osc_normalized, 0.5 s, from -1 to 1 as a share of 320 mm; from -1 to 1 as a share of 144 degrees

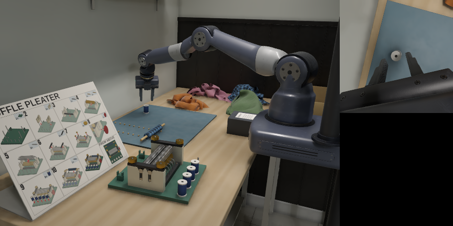R 755 -234 89, 18 -28 -94, -84 -54 1, 43. Base. Camera 5 1119 510, 40 -87 -31, -91 -42 2

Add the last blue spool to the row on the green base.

[0.006, -0.010, -0.025, 0.000, 0.000, 0.000, 0.21, 0.000, 0.000, 0.000]
